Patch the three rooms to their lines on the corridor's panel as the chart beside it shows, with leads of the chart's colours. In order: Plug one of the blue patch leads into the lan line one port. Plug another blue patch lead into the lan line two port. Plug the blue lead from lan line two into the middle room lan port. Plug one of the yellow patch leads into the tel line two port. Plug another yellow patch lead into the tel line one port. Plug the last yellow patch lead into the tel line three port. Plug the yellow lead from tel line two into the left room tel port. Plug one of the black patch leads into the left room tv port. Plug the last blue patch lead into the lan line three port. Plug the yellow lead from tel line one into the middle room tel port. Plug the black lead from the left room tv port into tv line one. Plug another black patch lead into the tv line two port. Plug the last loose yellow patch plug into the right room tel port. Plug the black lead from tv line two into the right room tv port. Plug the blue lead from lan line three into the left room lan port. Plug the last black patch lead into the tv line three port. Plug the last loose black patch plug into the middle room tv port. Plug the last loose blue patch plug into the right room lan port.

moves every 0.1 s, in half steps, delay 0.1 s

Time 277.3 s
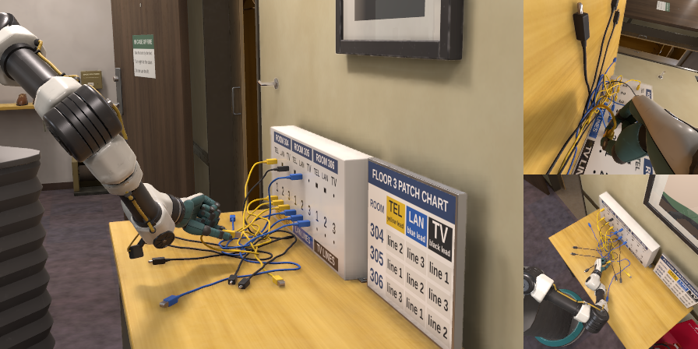C512 R479610626589544514487495599001t516534624i516556625m506545563r490543556l478542551e429537536

R500488514495508477500
R502486518495510473500
R502484522493514469500
R504482526489518467500
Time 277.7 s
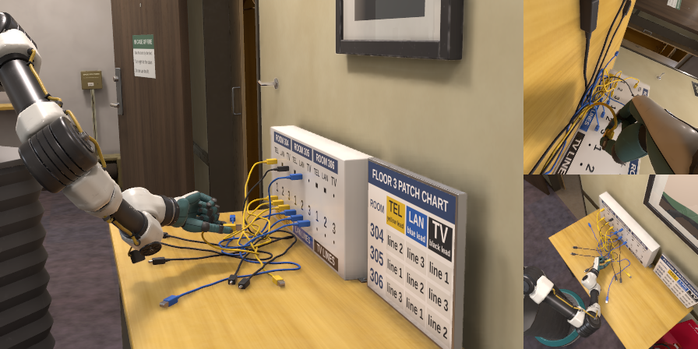C512 R480607629597526505494501600001t517534624i516556625m506545563r490543556l478542551e415555537

R503482528487520468500t502526489i505475488
R503482528484520470500
R505482527483522473500
R506482529483522476500
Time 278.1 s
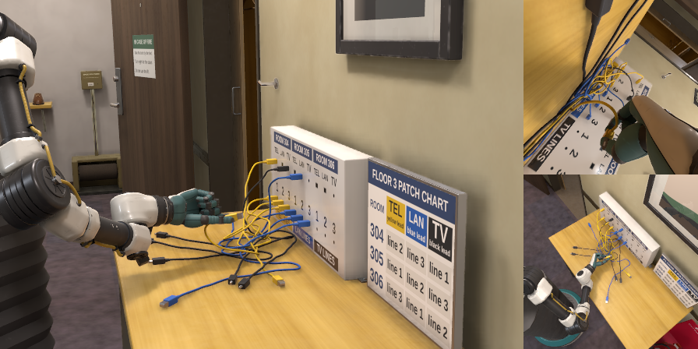C512 R481603633599507491508509599001t516534624i516556625m506545563r490543556l478542551e404568544

R507480531482524478500
R509480530480524482500
R508482528479522485500
R506486525482518490500
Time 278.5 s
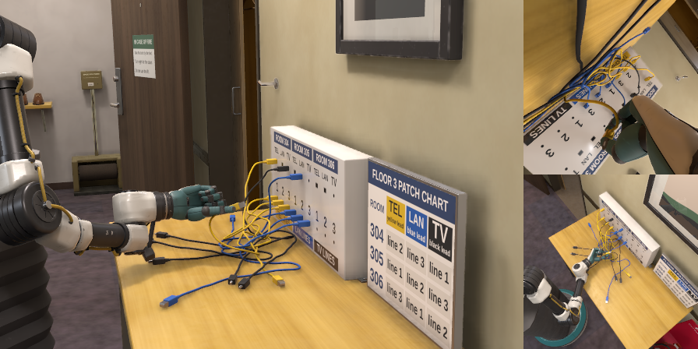C512 R482599638596490475526520594001t516534624i516556625m506545563r490543556l478542551e395580558

R504488521484516493500
R504490518487516494500
R505488520485518495500
R509482525479520497500
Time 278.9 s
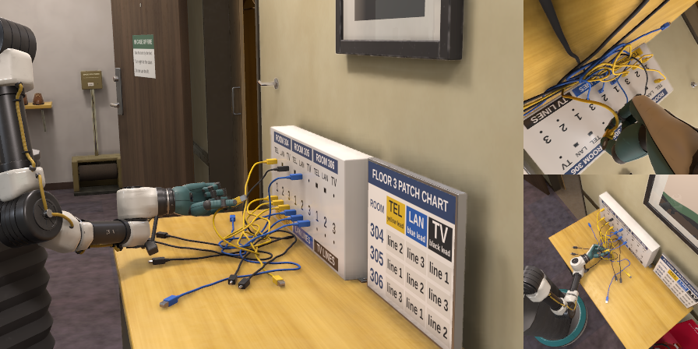C512 R483597642592482465539528588001t516534624i516556625m506545563r490543556l478542551e392585569

R509482530477520500500
R507484526480516503500
R505488520483512503500
R506488517483512503500
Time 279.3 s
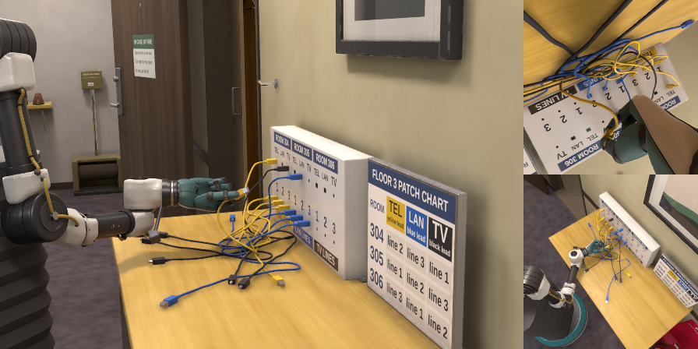C512 R485594646587477457549540577001t516534624i516556625m506545563r490543556l478542551e391588582

R508486521480514505500
R508482528477514509500
R511480533473514514500
R512480535469512519500
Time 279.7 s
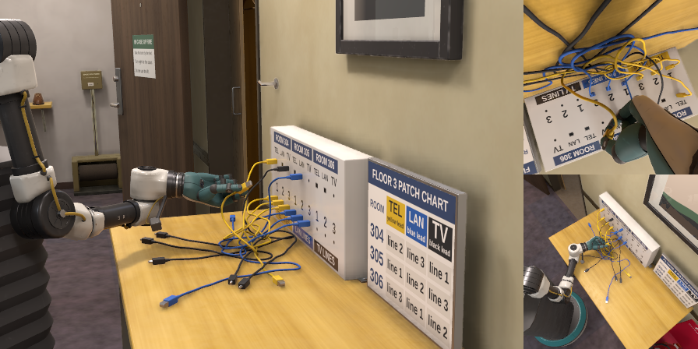C512 R487591651584474453553553565001t516534624i516556625m506545563r490543556l478542551e391589593

R514480534469510522500
R513480532470504523500
R512480530473500524500
R512482530474496526500
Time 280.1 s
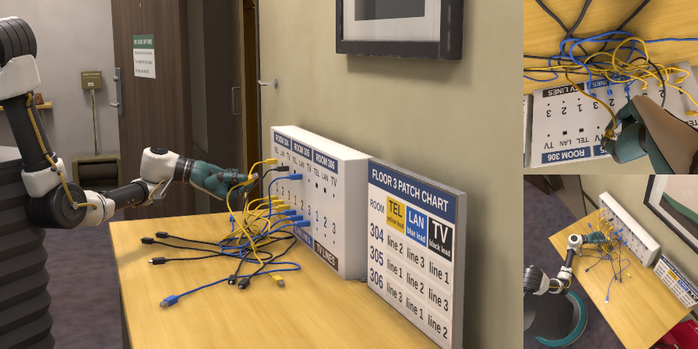C512 R490588658585477454547574549001t516534624i516556625m506545563r490543556l478542551e394588606

R513482529474494526500
R514484527475490525500
R514484527475486525500
R516486526476482526500
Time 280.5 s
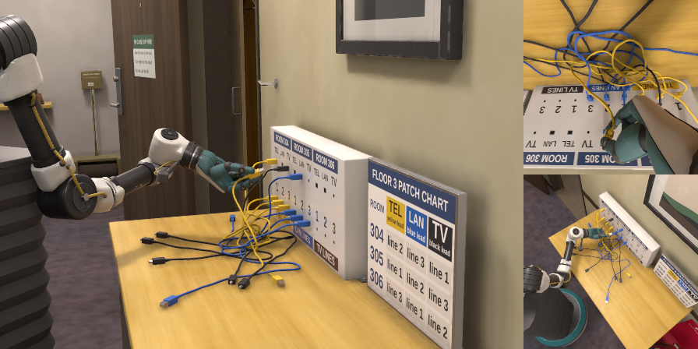C512 R493586664591485462530588536001t516535623i516556625m506545563r490543556l478542551e397585615

R517486524478480525500
R519488523479478523500
R519492523480476522500
R521496522482476520500
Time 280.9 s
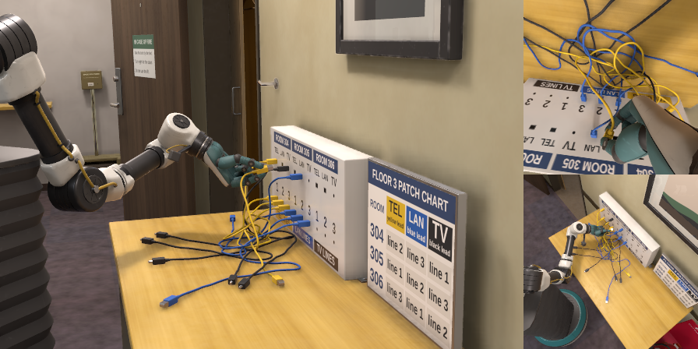C512 R498584670597496478510597524001t516535623i516556625m506545563r490543556l478542551e402583620

R524500520486478516500t502525489i505474487
R530502522488482512500
R531510521493488507500
R532512518
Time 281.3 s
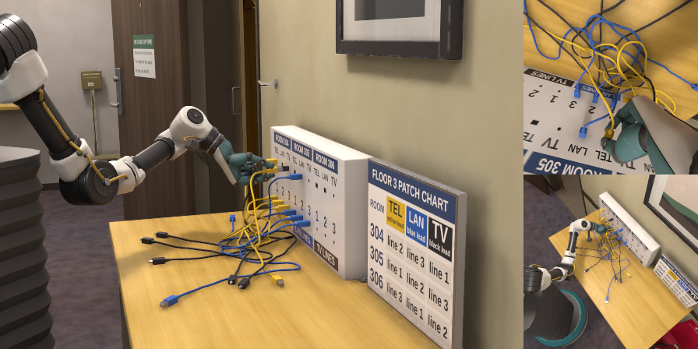C512 R504586675600505492496599515001t516535623i516556625m506545563r490543556l478542551e407580622

R522512510
R509504504
hold
hold
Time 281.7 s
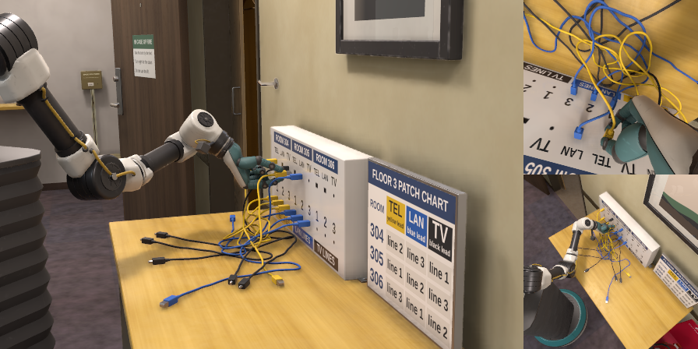C512 R508588677600505493496599514001t516535623i517556625m506545563r490543556l478542551e411577624

hold
hold
R496496498
hold
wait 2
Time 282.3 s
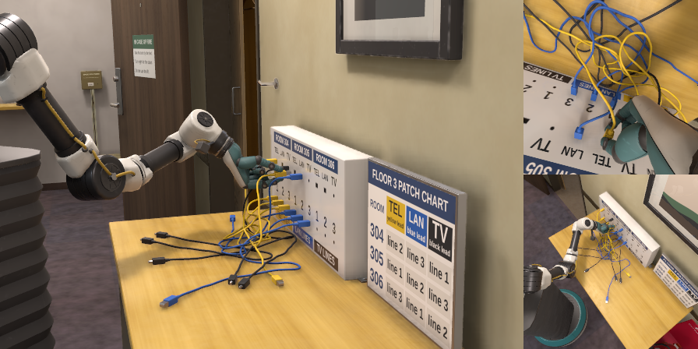C512 R508588676600505493496599514001t516535623i517556625m506545563r490543556l478542551e411578624

R501496502492498503500
R506496506483498503500
R506494506482500504500
R503496505484500505500
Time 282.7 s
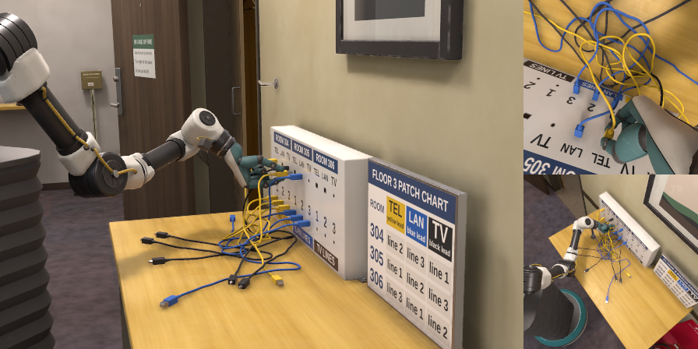C512 R509588677600507493494600505001t516535623i517556625m506545563r490543556l478542551e412576627

R501494502
hold
hold
hold
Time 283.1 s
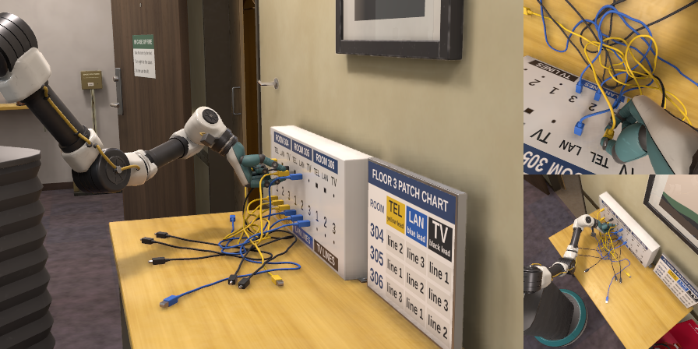C512 R510588678599508493492600501001t516535623i517556625m506545563r490543556l478542551e412575628

R500498500497502499500
R501498502
R502496503
R504496502t502526489i505473486
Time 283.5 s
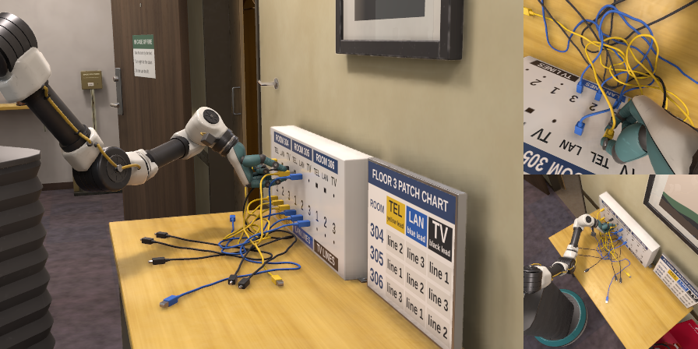C512 R510588678599508492492600500001t516535623i517556625m506545563r490543556l478542551e413574629

R506496501
R507496500
R507496500
R508496502
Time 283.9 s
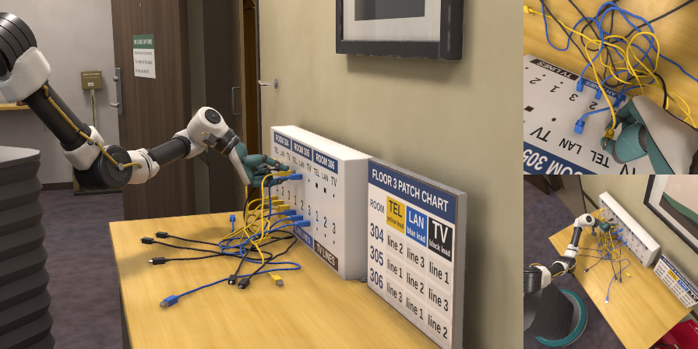C512 R511588678599508492492600500001t516535623i516556625m506545563r490543556l478542551e414573630

R508496502
R508496502
R508496502
R508496502
hold
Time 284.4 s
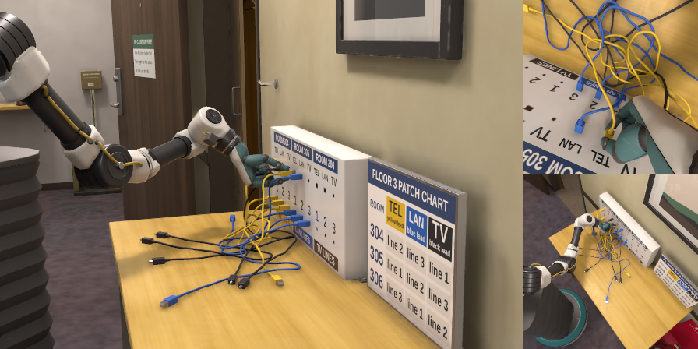C512 R512588678599508492492600500001t516535623i516556625m506545563r490543556l478542551e414573630

hold
hold
R500496500t502523491i505476489m500500501r500500501
R497496499499500498500t501511496i502489495m500498503r500498503l500499501
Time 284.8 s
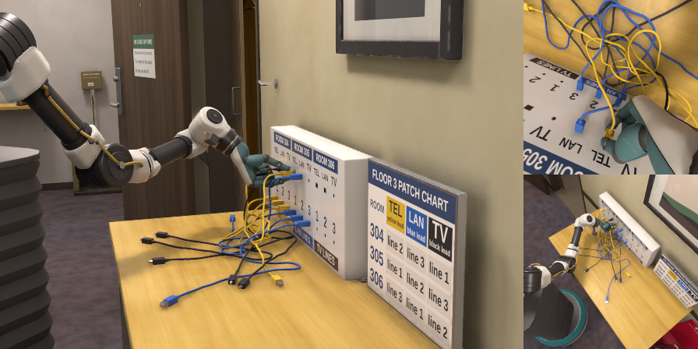C512 R512588678599508493492600500001t516535623i516556625m506545563r490543556l478542551e414573630

R497498499498504497500t500498500i500504499m500500506r500497506l500499504
R497500502500510496500t499493501i499510500m500499506r500498508l501498505
R495500503t499492501i499510500l500499505
R493500504501506497500t499493501m500500502r500500504l500499504
